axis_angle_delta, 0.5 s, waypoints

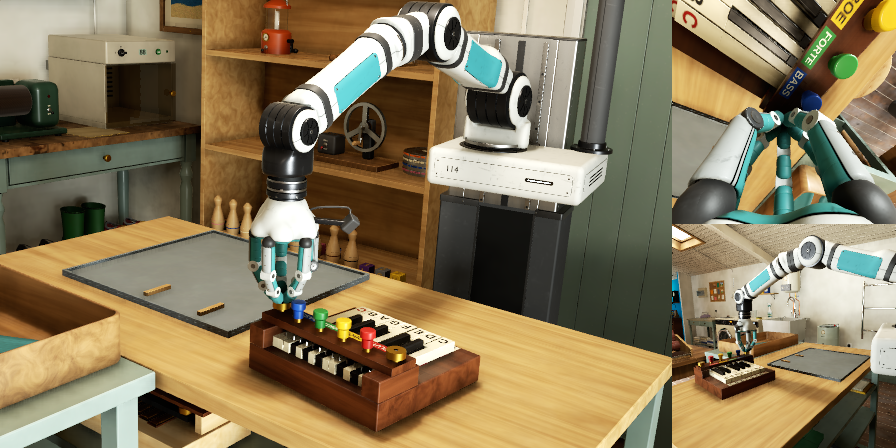R 765 -99 920, 1 0 -100, 81 -58 1, 9, tips 0 -13 147, 10 -4 147, 7 9 147, -8 10 146, -11 -4 146. Base. Camera 1791 503 1358, -86 -43 -26, -46 89 5

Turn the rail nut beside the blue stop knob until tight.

position: -0.2 -0.1 -1.0; rotation: 0.01 0.01 -1.00 60.9; gripper: 1.1; thumb: 0.0 0.1 -0.1; index: 0.4 0.1 0.2; middle: 0.0 0.4 0.1; ring: 0.0 0.0 0.1; little: 0.0 0.0 0.0
base: 0.0 0.0 0.0
